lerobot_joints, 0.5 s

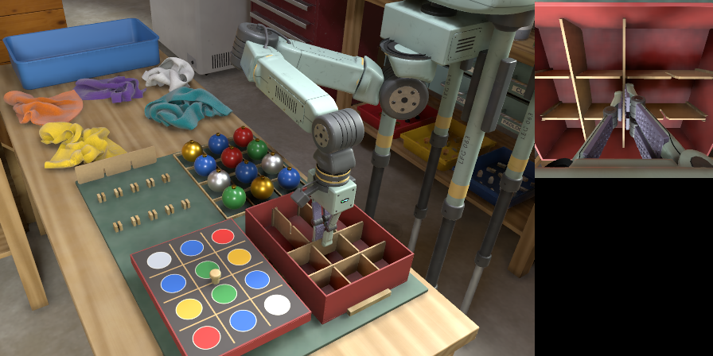R joints 36 105 -85 125 -75 85 89, 566 184 66, 0 0 -100, 1 -100 0, 2. Torso joints 578. Base. Camera 1076 776 751, -43 -69 -58, -86 52 2
{"j1.pos": 35.9, "j2.pos": 104.8, "j3.pos": -85.1, "j4.pos": 125.2, "j5.pos": -75.1, "j6.pos": 85.5, "j7.pos": 88.7, "grip.pos": 2, "t1.pos": 578.1, "forward.pos": 0.0, "left.pos": 0.0, "turn_left.pos": 0.0}

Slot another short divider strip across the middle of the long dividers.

{"j1.pos": 35.8, "j2.pos": 104.6, "j3.pos": -85.5, "j4.pos": 125.3, "j5.pos": -75.5, "j6.pos": 85.2, "j7.pos": 88.7, "grip.pos": 11, "t1.pos": 578.0, "forward.pos": 0.0, "left.pos": 0.1, "turn_left.pos": 0.0}
